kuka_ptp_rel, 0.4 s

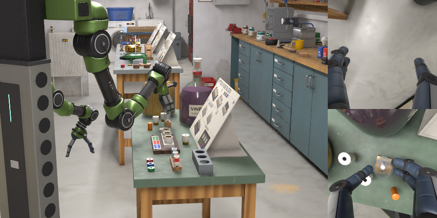R joints 9 17 111 -151 95 -58, 603 -265 832, 21 -15 -97, -58 -81 0, 39, tips 0 -27 144, 12 29 145, -12 29 145. L joints 2 26 45 -20 -106 -31, 531 275 527, 0 0 -100, -88 48 0, 126, tips 0 75 145, 12 -74 147, -12 -74 147. Torso joints 474. Base. Camera -1448 -1492 1415, 83 50 -24, 52 -86 -1

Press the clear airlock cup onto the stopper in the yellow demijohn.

R: PTP_REL {A1 -0.09, A2 -1.75, A3 -2.10, A4 -0.13, A5 -3.21, A6 -1.68}
R: GRIP(51.7)
R: SET_index({index_x 0.0, index_y 0.5, index_z 1.0})
